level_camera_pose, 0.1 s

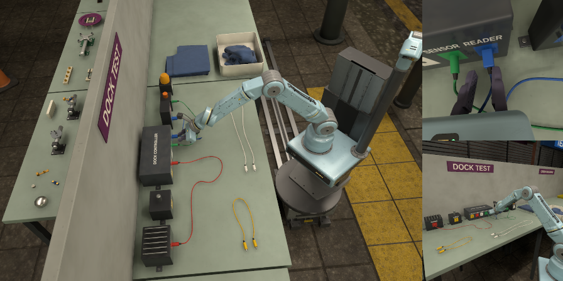R -212 1247 1065, -79 62 -2, -7 -5 100, 25. Base. Camera 1297, -4 77 63, 100 5 0
R447812516421562498493495600025 B500500500

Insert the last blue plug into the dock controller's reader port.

R449810516421562497492495600025
